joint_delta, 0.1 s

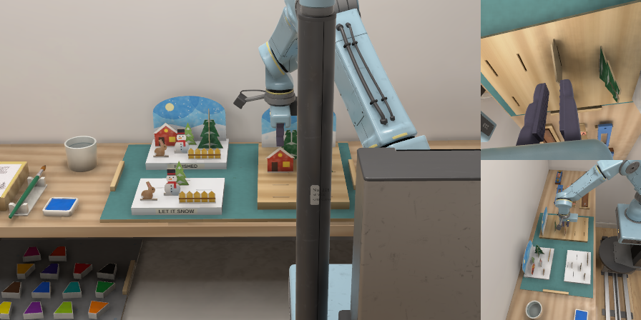R joints -33 38 -13 93 -5 59 89, 560 227 112, -1 0 -100, 100 2 -1, 15. Torso joints 495. Camera -1137 251 846, 91 4 -42, 3 -100 -2

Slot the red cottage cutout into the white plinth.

R500504501505505490502500
